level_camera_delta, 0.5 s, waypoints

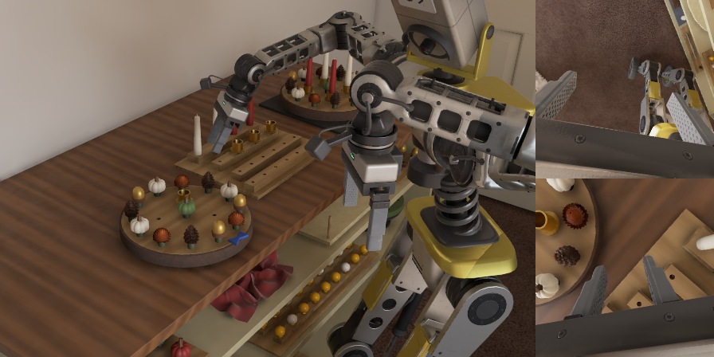R -106 794 1595, -41 90 -13, -31 0 95, 44. L 158 558 885, 0 100 0, -18 0 98, 110. Base. Camera 914, 2 49 87, 100 -3 0

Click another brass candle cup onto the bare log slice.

R556515643500485499500 L500500500 B500500500
